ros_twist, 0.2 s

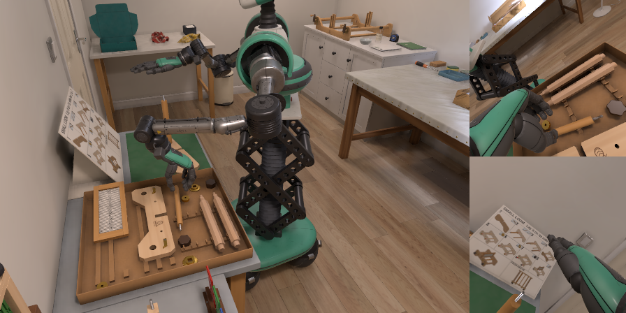R 461 81 279, 44 19 -88, 81 35 47, 29, tips 56 104 74, 27 143 97, 5 153 102, -18 145 98, -39 121 88. L 278 517 112, 13 11 -98, 87 46 17, 27, tips 15 -26 124, 21 -68 125, 4 -68 126, -12 -69 121, -28 -71 109. Base. Camera 23 1311 750, 8 -84 -54, -100 -10 0

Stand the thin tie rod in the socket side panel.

right_twist: {linear: {x: 0.000, y: 0.000, z: 0.000}, angular: {x: 0.00, y: 0.00, z: 0.00}}
right_gripper: {position: 0.029}
right_thumb: {thumb_x: 0.000, thumb_y: 0.000, thumb_z: 0.000}
right_index: {index_x: 0.000, index_y: 0.000, index_z: 0.000}
right_middle: {middle_x: 0.000, middle_y: 0.000, middle_z: 0.000}
right_ring: {ring_x: 0.000, ring_y: 0.000, ring_z: 0.000}
right_little: {little_x: 0.000, little_y: 0.000, little_z: 0.000}
left_twist: {linear: {x: 0.004, y: 0.010, z: -0.087}, angular: {x: 0.03, y: 0.04, z: -0.15}}
left_gripper: {position: 0.027}
left_thumb: {thumb_x: 0.000, thumb_y: 0.000, thumb_z: 0.000}
left_index: {index_x: 0.000, index_y: 0.000, index_z: 0.000}
left_middle: {middle_x: 0.000, middle_y: 0.000, middle_z: 0.000}
left_ring: {ring_x: 0.000, ring_y: 0.000, ring_z: 0.000}
left_little: {little_x: 0.000, little_y: 0.000, little_z: 0.000}
cmd_vel: {linear: {x: 0.000, y: 0.000}, angular: {z: 0.00}}
